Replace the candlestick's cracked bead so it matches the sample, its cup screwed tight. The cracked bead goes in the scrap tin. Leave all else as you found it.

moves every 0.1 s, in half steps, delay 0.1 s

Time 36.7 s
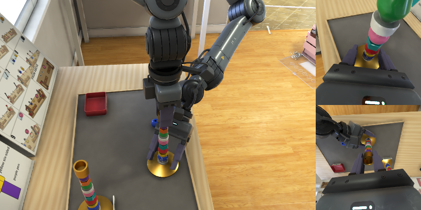C546 R504635369500600499541499409028e439531391 L502677366464559428410499544061e573621476

R497502503501392502500e500506497
R497502503501398502500e500502500
R498502501501422502500
R498502501501452502510
R497502503500478500500
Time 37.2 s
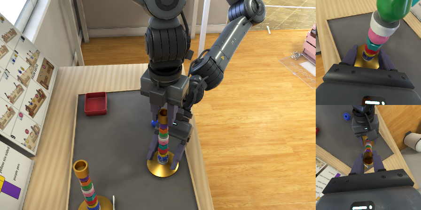C546 R504635369500600500594500466028e439530391 L502677366464559428410499544061e573622476

hold
R498502501501500502500
hold
hold
R499502506500506500500
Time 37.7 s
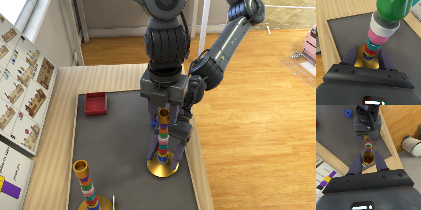C546 R503635369500600500595500469038e440530391 L502677366464559428410499544061e573622476

R499502506500544500500
R500502503500586500500
R500502503500606500500
R501502504500608500500
R500502503500608500500
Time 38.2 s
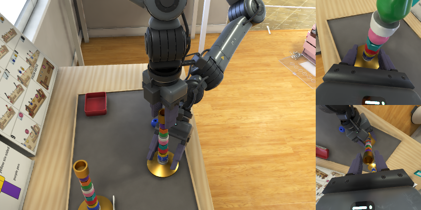C546 R504635369500600500548500412038e437536388 L502677366464559428410499544061e573622476

R500502503500610500500
R499502506500608500500
R498502504500608500500
R500502503500610500500e499504498
R501502504500610500500
